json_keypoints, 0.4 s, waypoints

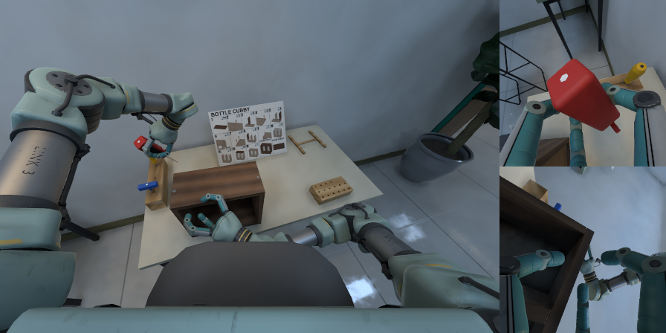R 336 161 260, 52 86 0, 0 0 100, 56, tips 0 -36 137, 31 18 137, -31 18 137. L 567 383 282, -19 69 -70, 87 44 21, 31, tips 0 35 146, 2 -17 139, -8 -17 141. Base. Head 0 49. Camera 105 2 728, 66 0 -76, 0 -100 0
{"right": {"points": [273.7, 58.6, 260.0, 335.8, 161.2, 222.0, 335.6, 161.5, 297.7], "thumb": [0.0, -35.8, 137.1], "index": [31.3, 17.8, 137.4], "middle": [-30.9, 18.1, 137.3]}, "left": {"points": [589.6, 300.1, 365.6, 589.7, 394.7, 287.4, 544.9, 372.0, 276.8], "thumb": [0.0, 34.9, 146.1], "index": [2.3, -17.2, 138.8], "middle": [-7.6, -17.2, 140.5]}, "base": [0.0, 0.0, 0.000], "head": [0.001, 0.852]}

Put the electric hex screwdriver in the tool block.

{"right": {"points": [273.7, 58.6, 260.1, 335.8, 161.3, 222.0, 335.5, 161.5, 298.0], "thumb": [0.0, -36.0, 137.6], "index": [31.3, 18.1, 137.4], "middle": [-30.9, 18.0, 137.4]}, "left": {"points": [590.4, 356.2, 317.6, 603.9, 464.4, 264.2, 567.6, 462.3, 263.3], "thumb": [0.0, -5.7, 125.5], "index": [-15.7, 6.9, 117.8], "middle": [15.8, 8.7, 117.2]}, "base": [0.1, -0.1, 0.000]}
